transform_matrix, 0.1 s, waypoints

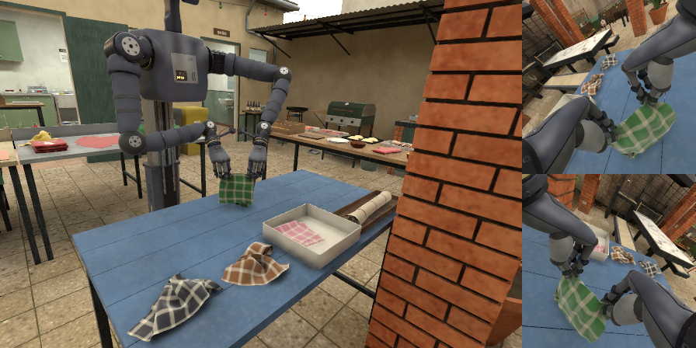R 347 21 152, 11 13 -99, 90 -44 4, 0, tips 16 39 125, 22 52 126, 4 54 125, -12 43 120, -27 49 109. L 414 95 152, -11 -12 -99, -57 82 -4, 0, tips 15 -37 125, 21 -51 126, 3 -51 123, -13 -47 122, -28 -49 110. Base. Camera 1105 -740 529, -57 75 -32, 79 62 4
right matrix: 0.430 0.896 0.106 0.347 0.887 -0.442 0.133 0.021 0.166 0.037 -0.985 0.152; gripper: 0.000; thumb: 0.016 0.039 0.125; index: 0.022 0.052 0.126; middle: 0.004 0.054 0.125; ring: -0.012 0.043 0.120; little: -0.027 0.049 0.109
left matrix: -0.816 -0.567 -0.109 0.414 -0.556 0.823 -0.118 0.095 0.157 -0.036 -0.987 0.152; gripper: 0.000; thumb: 0.015 -0.037 0.125; index: 0.021 -0.051 0.126; middle: 0.003 -0.051 0.123; ring: -0.013 -0.047 0.122; little: -0.028 -0.049 0.110
base: 0.000 0.000 0.000

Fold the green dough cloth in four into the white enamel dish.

right matrix: 0.259 0.962 0.080 0.368 0.952 -0.269 0.147 0.021 0.163 0.038 -0.986 0.167; thumb: 0.020 0.080 0.102; index: 0.019 0.026 0.113; middle: 0.005 0.044 0.120; ring: -0.011 0.043 0.119
left matrix: -0.706 -0.703 -0.087 0.421 -0.691 0.710 -0.136 0.106 0.157 -0.036 -0.987 0.166; thumb: 0.021 -0.078 0.102; index: 0.018 -0.026 0.113; middle: 0.004 -0.044 0.119; ring: -0.013 -0.048 0.122; little: -0.028 -0.050 0.110
